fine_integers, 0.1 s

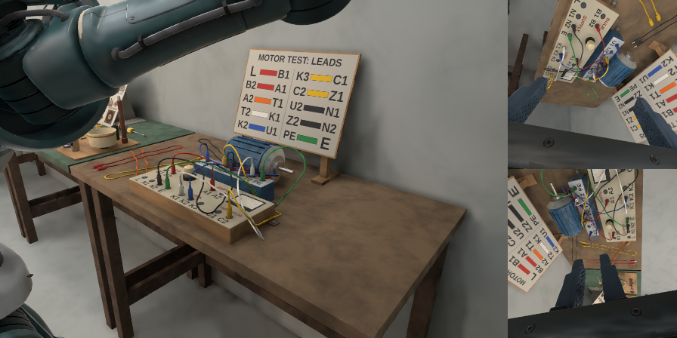R 426 -195 469, 36 34 -87, -93 19 -31, 20. L 420 182 401, 32 -42 -85, 95 19 26, 110. Base. Camera -155 -662 456, 77 52 -37, 56 -83 0
42608,-19463,46867,-17292,19791,311,2016,42031,18169,40106,17109,19526,-1456,11000,0,0,0

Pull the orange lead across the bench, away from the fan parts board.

42634,-19462,46855,-17300,19800,311,2016,42048,18168,40098,17105,19521,-1452,11000,61,3519,-845
